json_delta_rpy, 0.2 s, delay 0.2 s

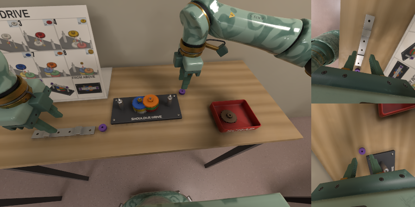R 523 -136 70, 0 0 -100, -100 0 0, 37. L 391 274 73, 1 -1 -100, 100 0 1, 39. Base. Camera 200 -6 403, 57 -5 -82, -9 -100 0

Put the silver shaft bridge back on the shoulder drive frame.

{"right": {"position": {"x": -0.3, "y": 0.3, "z": -5.7}}, "left": {"position": {"x": -0.4, "y": 1.2, "z": -6.5}}}
